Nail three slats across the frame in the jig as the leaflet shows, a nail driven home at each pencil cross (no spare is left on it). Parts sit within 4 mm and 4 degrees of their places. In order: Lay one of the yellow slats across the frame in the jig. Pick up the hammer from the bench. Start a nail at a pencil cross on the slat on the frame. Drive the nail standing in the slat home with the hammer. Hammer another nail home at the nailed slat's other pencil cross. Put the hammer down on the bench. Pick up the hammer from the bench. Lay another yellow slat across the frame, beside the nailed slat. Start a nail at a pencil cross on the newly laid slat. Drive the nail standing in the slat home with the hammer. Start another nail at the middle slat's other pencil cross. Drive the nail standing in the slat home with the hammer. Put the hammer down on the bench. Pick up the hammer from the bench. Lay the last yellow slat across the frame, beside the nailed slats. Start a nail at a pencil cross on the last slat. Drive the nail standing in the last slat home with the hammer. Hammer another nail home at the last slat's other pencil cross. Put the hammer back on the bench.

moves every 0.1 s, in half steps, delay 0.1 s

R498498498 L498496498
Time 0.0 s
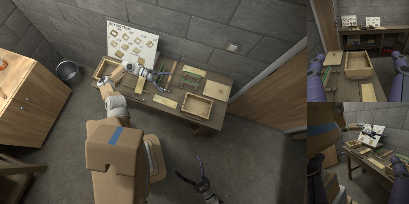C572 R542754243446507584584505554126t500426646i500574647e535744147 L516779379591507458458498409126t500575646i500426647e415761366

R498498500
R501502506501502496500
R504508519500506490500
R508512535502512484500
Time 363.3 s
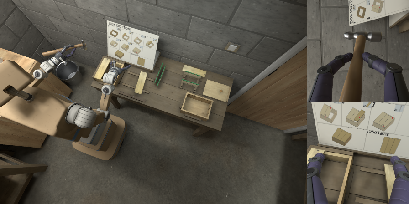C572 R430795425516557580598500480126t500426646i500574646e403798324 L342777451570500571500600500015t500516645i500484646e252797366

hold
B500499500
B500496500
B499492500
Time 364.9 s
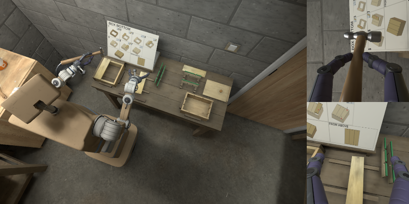C572 R469794406517557580598499480126t500426646i500574646e440798306 L381777432570500571500600500015t500516645i500484646e288797349

B494440499
B494437499
B493435500
B493433500
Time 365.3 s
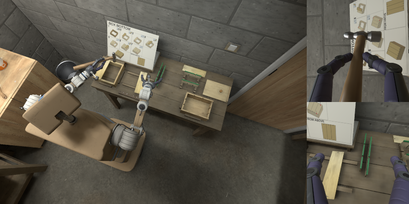C572 R494794395517557580598499480126t500426646i500574646e463798295 L406777421570500571500600500015t500516645i500484646e312797338

B493432499
B493430499
B493428500
B493429500
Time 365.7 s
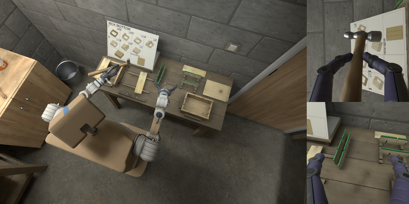C572 R521794381517557580598499480126t500426646i500574646e491798282 L433777407570500571500600500015t500516645i500484646e340797325

B493428499
B492427499
B492428500
B493427500
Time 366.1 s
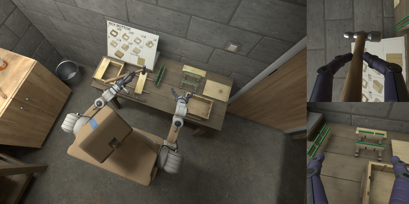C572 R550794367517557580598500480126t500426646i500574646e519798268 L462777394570500571500600500015t500516645i500484646e368797311

B493429500
B493431499
B493432499
B493434500
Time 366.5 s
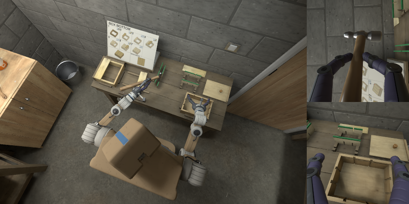C572 R581794352517557580598500480126t500426646i500574646e554798251 L493777379571500571500600500015t500516645i500484646e403797295

B493435500
B494440499
B495442499
B495445500
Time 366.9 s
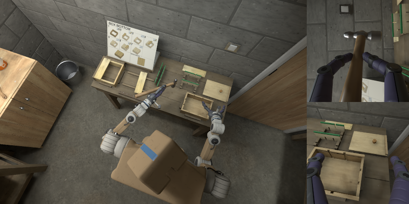C572 R603794341517557580598500479126t500426646i500574646e573798242 L516777368571500571500600500015t500516645i500484646e422797285

B495448500
B495450500
B495455500
B495459500
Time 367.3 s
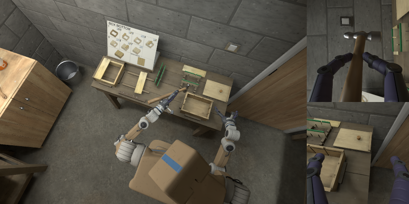C572 R624794332517557580598500479126t500426646i500574646e594798232 L536777358571500571500600500015t500516645i500484646e443797275

B496462500
B497466500
B497472500
B498476500
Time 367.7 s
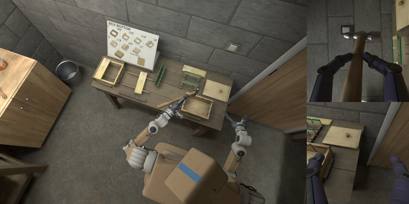C572 R638795325517557580598500479126t500426646i500574646e609798224 L550777351571500571500600500015t500516645i500484646e458797268

B498481499
B498485499
B499490500
B500494501
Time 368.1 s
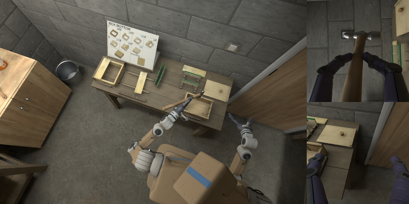C572 R645794321517557580598500479126t500426646i500574646e617798220 L557777348571500571500600500015t500516645i500484646e466797264

hold
hold
hold
hold
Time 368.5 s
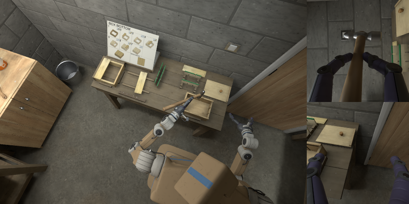C572 R646794321517557580598500479126t500426646i500574646e618798220 L558777348571500571500600500015t500516645i500484646e467797264

hold
L470518522497502493500
L442540548492502488500
L425550559489502485500
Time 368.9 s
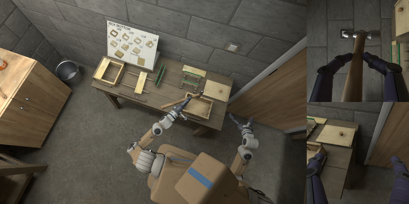C572 R646794321517557580598500479126t500426646i500574646e618798220 L554780351571499570503600498015t500516645i500484646e465796264

L427548557489502485500
L427550557489504485500
L430546556491504486500
L432546554491502488500
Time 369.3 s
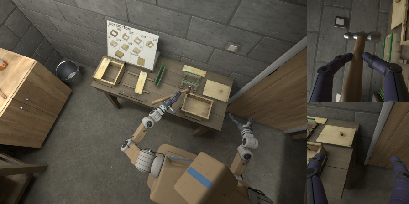C572 R645794321517557580598499479126t500426646i500574646e618798220 L538792364573498568513599489015t500516645i500484646e456792268

L434548555491502488500
L439550550491500486500
L451548542489494485500
L477540521490482490500
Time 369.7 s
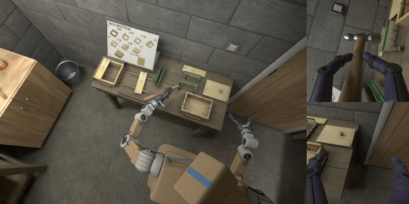C572 R645794321517557580598499479126t500426646i500574646e618798220 L524804376573496568523596482015t500516645i500484646e455789274

L501528504492472492500
L514524493491466494500
L517524489491464494500
L517526489493464494500
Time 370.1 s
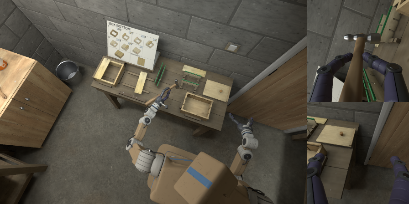C572 R645794321517557580598500479126t500426646i500574646e618798220 L523811378557497582532593480015t500516645i500484646e463794270

L514526491494466492500
L512526492491468488500
L512526492489470485500
L510526494488474483500
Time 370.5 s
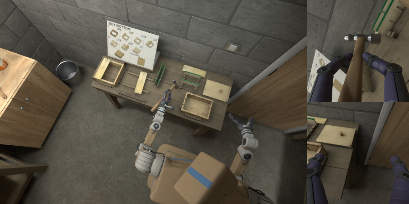C572 R646794321517557580598499479126t500426646i500574646e618798220 L525819377535501594543589483015t500516645i500484646e477799262

L505526495488474479500
L501526496489474477500
L503526497489476477500
L502526498488476479500
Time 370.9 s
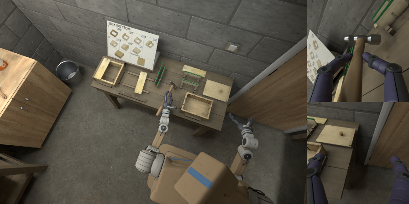C572 R646794321517557580598500479126t500426646i500574646e618798220 L525826377517506598559579485015t500516645i500484646e491800259

L500524498488478479500
L498520500487482475500
L496514501488488473500
L494508501489494469500
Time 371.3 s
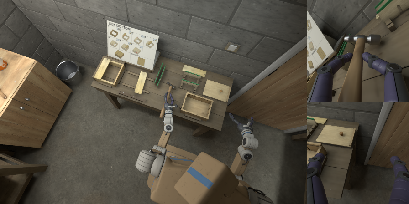C572 R646794321517557580598500479126t500426646i500574646e618798220 L525832377504514599574566488015t500516645i500484646e502798259

L492504500489498467500
L490504500489500467500
L489504502489500467500
L489504502489500469500
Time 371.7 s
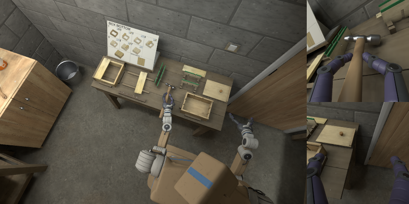C572 R646794321517557580598500479126t500426646i500574646e618798220 L523834378507522597588545484015t500516645i500484646e503798258

L490506500489500467500
L492508500489500467500
L492508500489502467500
L494508501489502467500
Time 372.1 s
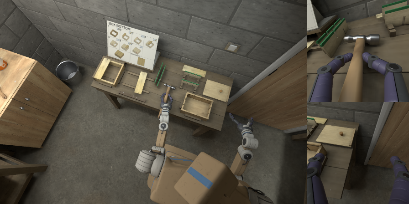C572 R646794321517557580598500479126t500426646i500574646e618798220 L522837378513529595596520481015t500516645i500484646e501799259

L494510501491500467500
L494514499492500472500
L496516499493500478500t500473487i500540474
L498508500495500487500
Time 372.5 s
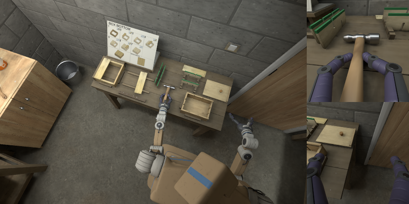C572 R646794321517557580598500479126t500426646i500574646e618798220 L520841378520532593598496480015t500516645i500484646e499799260

L498500500499500496500
L498500498
hold
L500496498500500500500
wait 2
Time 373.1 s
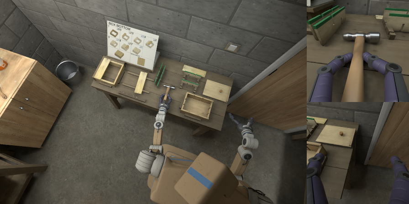C572 R646794321517557580598500479126t500426646i500574646e618798220 L520841379522532592598492480015t500516646i500484646e498799261

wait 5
Lt500473487i500538476
Lt500487495i500520491
Lt500501500i500500501
Lt500502500i500498500
Lt500504500i500496500
Lt500510499i500489499
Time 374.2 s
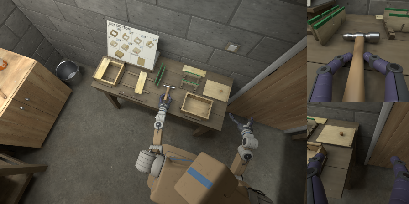C572 R646794321517557580598500479126t500426646i500574646e618798220 L520841379522532592598492480020t500519646i500482647e498799261

Lt500511499i500488499
Lt500507500i500492500
hold
hold
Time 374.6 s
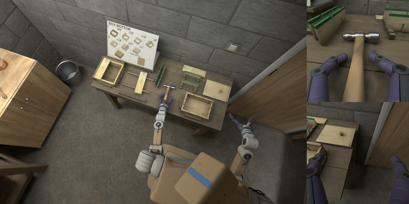C572 R646794321517557580598500479126t500426646i500574646e618798220 L520841379522532592598492480041t500529646i500472646e498799261

L500496500486504507500
L502496502473508512500
L502492502468512513500
L502490502468512513500
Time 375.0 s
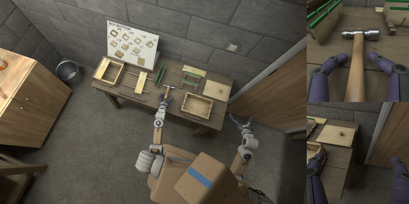C572 R646794321517557580598500479126t500426646i500574646e618798220 L521842379523545586597495477041t500529646i500472646e498799262

L501490504470510514500
L501490504470510514500
L503490503468512513500
L502490502470510514500
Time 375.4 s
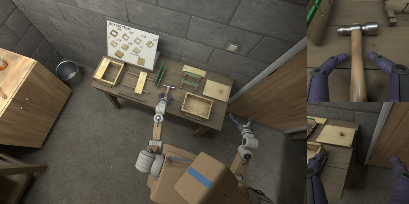C572 R646794321517557580598500479126t500426646i500574646e618798220 L521841380524565572595499469041t500529646i500472646e498797269

L500494500482506508500
hold
hold
hold
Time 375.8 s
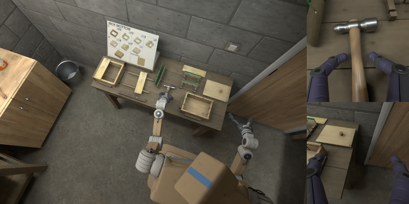C572 R646794321517557580598500479126t500426646i500574646e618798220 L521840380523574563594500466041t500529646i500472646e498795275

hold
L500498498
L500500498
hold
L500498498
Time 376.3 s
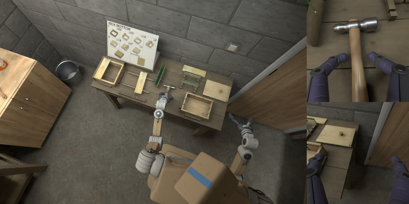C572 R646794321517557580598500479126t500426646i500574646e618798220 L521841380523574563594500466041t500529646i500472646e498795275

L500500498
hold
L498500498
hold
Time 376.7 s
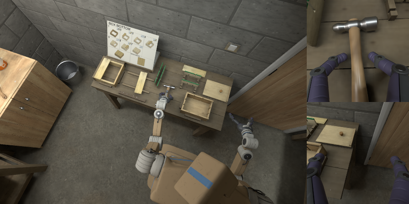C572 R646794321517557580598500479126t500426646i500574646e618798220 L521841380523574563594500466041t500529646i500472646e498795275

L500500498
L500500498
hold
L498498498
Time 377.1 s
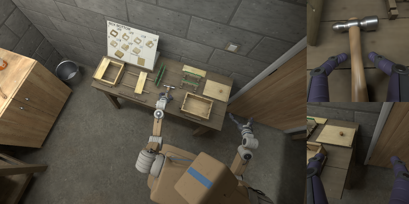C572 R646794321517557580598500479126t500426646i500574646e618798220 L521842380523574563594500466040t500529646i500472646e498795275

L500500498
L500500498
L500496498
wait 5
L498494498t500495500i500505500
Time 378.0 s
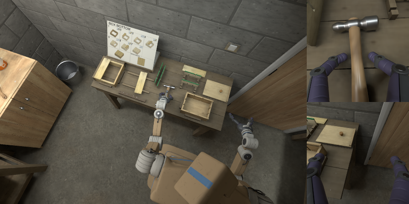C572 R646794321517557580598500479126t500426646i500574646e618798220 L521842380523574563594500466040t500529646i500472646e498795276

L498490498500500502500
Lt500495500
L498494498t500495500i500505500
Lt500495500i500505500
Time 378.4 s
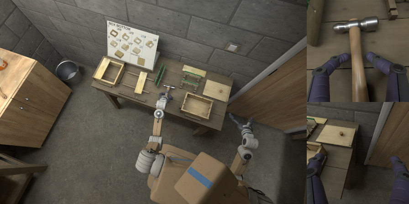C572 R646794321517557580598500479126t500426646i500574646e618798220 L521841380522574563594501466032t500524646i500476646e497795276

Lt500495500
Lt500495500i500505500
Lt500495500i500505500
Lt500495500i500501500
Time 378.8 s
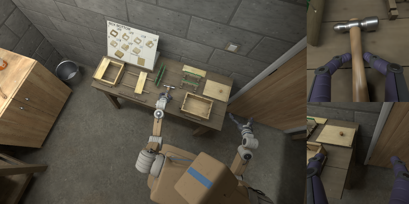C572 R646794321517557580598500479126t500426646i500574646e618798220 L521841380522574563594501466020t500517646i500481647e497795275

Lt500491496i500514494
Lt500481490i500529485
Lt500473485i500540476
hold
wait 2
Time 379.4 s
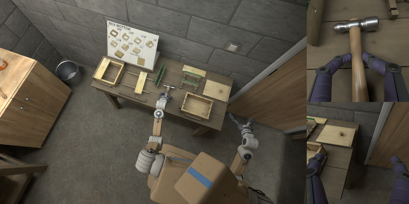C572 R646794321517557580598500479126t500426646i500574646e618798220 L521841380522574563594500466016t500515645i500483646e497795275

Li500538478
L503494497
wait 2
L500494498
hold
L500492498502502502500
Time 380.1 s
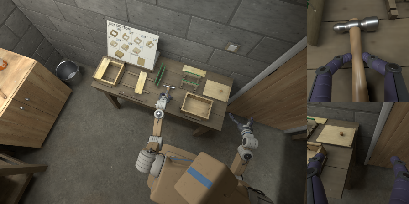C572 R646794321517557580598500479126t500426646i500574646e618798220 L521841380522575563594501466016t500515645i500483646e498795275

L502478498505502513500
L507466497510500527500
L508468494513500532500
L508474494513500534500
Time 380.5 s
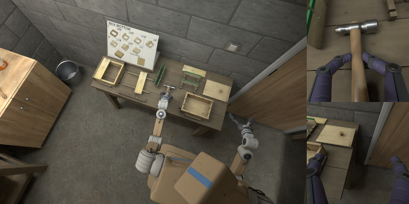C572 R646794321517557580598500479126t500426646i500574646e618798220 L522838380515574565593511465015t500515645i500483646e496795275

L506478493513500534500
L505478495513500534500
L503484495513504532500
L503486497516508530500
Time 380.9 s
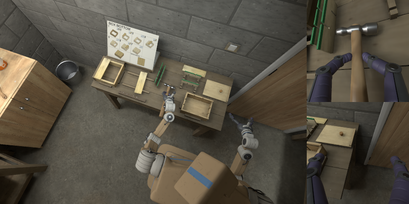C572 R646794321517557580598500479126t500426646i500574646e618798220 L523833379495569573585540467015t500515645i500483646e492793280

L501488496516510530500
L501486496516512530500e494492515
L501488496514512530500e494492515
L501488496516512530500
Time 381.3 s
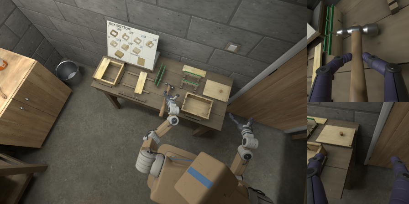C572 R646794321517557580598500479126t500426646i500574646e618798220 L523832379488559580573560467015t500515645i500483646e491792282

L499492496516514528500
L498492498517516526500
L497494497517518526500
L494496499517520524500
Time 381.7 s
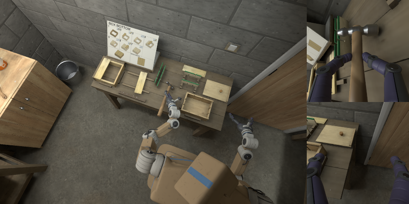C572 R646794321517557580598500479126t500426646i500574646e618798220 L522830379486545588552579468015t500515645i500483646e488792282

L492498498517520522500
L492498498519520523500
L490498498520522521500
L490498500520522519500
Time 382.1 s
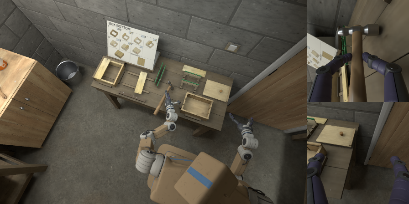C572 R646794321517557580598500479126t500426646i500574646e618798220 L521830380493531595532591472015t500515645i500483646e482793281

L490496500520522519500
L490494500520524519500
L494480499521524517500
L496464499523522516500
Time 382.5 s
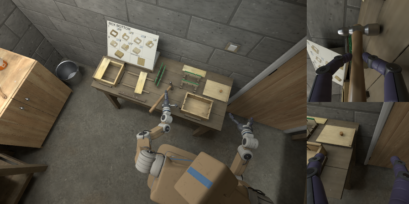C572 R646794321517557580598500479126t500426646i500574646e618798220 L519830380504519598516597481015t500515645i500483646e478792281

L498446498520524513500e451480517
L501432496515526507500e433470522
L505412495509528504500e418456526
L514398491506530501500
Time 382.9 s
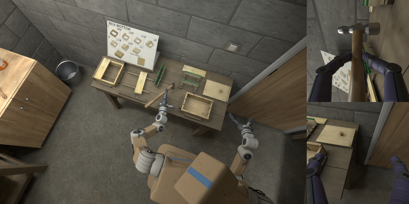C572 R645794321517557580598500479126t500426646i500574646e618798220 L520818380524507597503600492015t500515645i500483646e461786285

L532400477504530499500
L548410460504530499500
L562426446504526499500
L567436439504524499500
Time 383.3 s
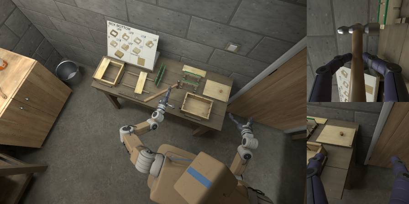C572 R645794321517557580598499479126t500426646i500574646e618798220 L526801375542505591501600494015t500515645i500483646e451778288

L569442440506522499500
L569444440506522499500e503490513
L572442438506524499500
L570442438504524499500
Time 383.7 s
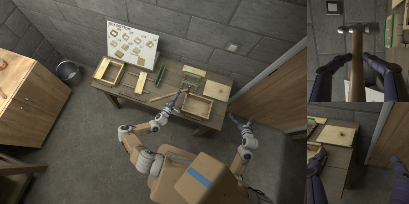C572 R645794321517557580598499479126t500426646i500574646e618798220 L543788361558503581500600497015t500515645i500483646e450775290

L572444436504524499500
L564450443504520499500
L541466462504514499500
L513486487
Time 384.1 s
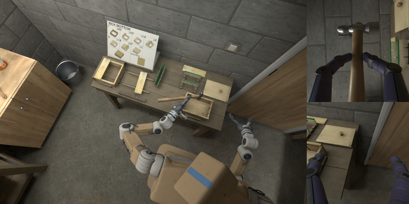C572 R645794321517557580598499479126t500426646i500574646e618798220 L556778350569501572499600499015t500515645i500483646e452775292

hold
hold
hold
hold
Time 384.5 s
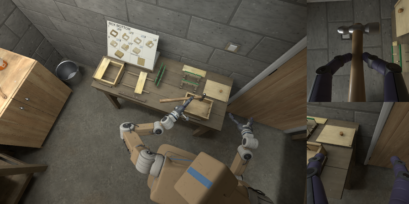C572 R645794321517557580598499479126t500426646i500574646e618798220 L558777348571501570499600500015t500515645i500483646e453775292

hold
hold
L501496496500500498500e503508495
Le505524479
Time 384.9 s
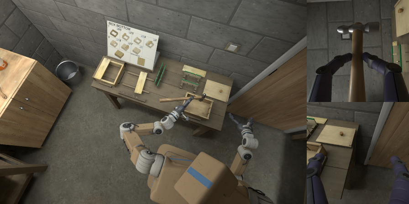C572 R646794321517557580598500479126t500426646i500574646e618798220 L558777348571501570499600500015t500515645i500483646e453775292

Le508536465
L500496498e510540457
Le515540454
Le521540453
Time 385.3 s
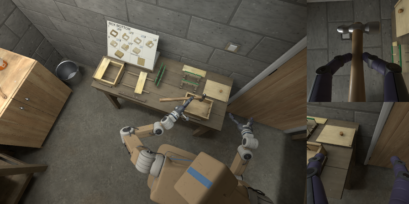C572 R646794321517557580598500479126t500426646i500574646e618798220 L558777348571500570499600500015t500515645i500483646e454782285

Le525540452
Le530538451
Le528530459
hold
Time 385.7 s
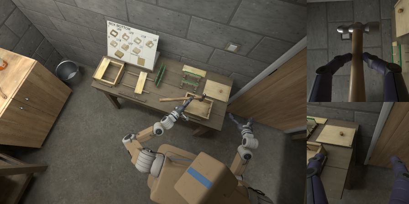C572 R646794321517557580598500479126t500426646i500574646e618798220 L558777348571500570499600500015t500515645i500483646e458790275

hold
hold
hold
B500504500
